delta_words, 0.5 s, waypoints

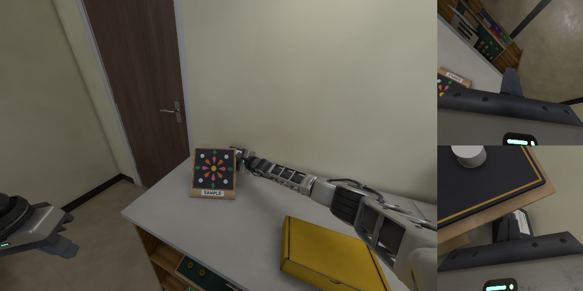R 81 411 650, -50 27 82, 28 -85 45, 0. L -316 342 169, 19 97 16, -97 21 -11, 0. Base. Camera 1283, 0 47 88, 100 0 0

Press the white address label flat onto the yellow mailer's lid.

R right 2 up 1 near 2 tipnear 1 close 1 L right 0 B500500500
